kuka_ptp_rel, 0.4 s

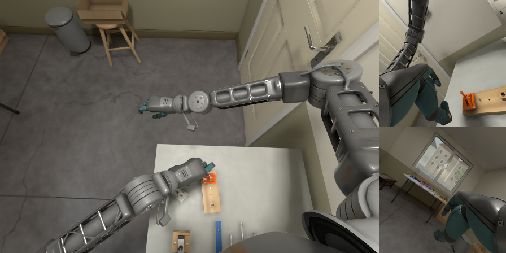R joints 64 48 -97 104 137 7 -70, 538 -32 119, 34 46 -82, 48 67 57, 24, tips 15 20 124, 15 74 125, 7 43 74, -10 40 66. L joints 37 37 -79 129 50 -41 -11, 252 -93 121, 3 -34 -94, 4 94 -34, 24, tips 16 -20 107, 16 -74 108, 7 -43 74, -10 -40 66. Torso joints 371. Base. Camera 209 -28 729, 31 -18 -93, -50 -87 0

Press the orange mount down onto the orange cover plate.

R: PTP_REL {A1 0.00, A2 0.02, A3 0.03, A4 -0.03, A5 -0.01, A6 -0.05, A7 0.01}
R: GRIP(23.7)
L: PTP_REL {A1 -7.37, A2 8.05, A3 5.03, A4 2.57, A5 -3.12, A6 13.97, A7 2.59}
L: GRIP(24.2)
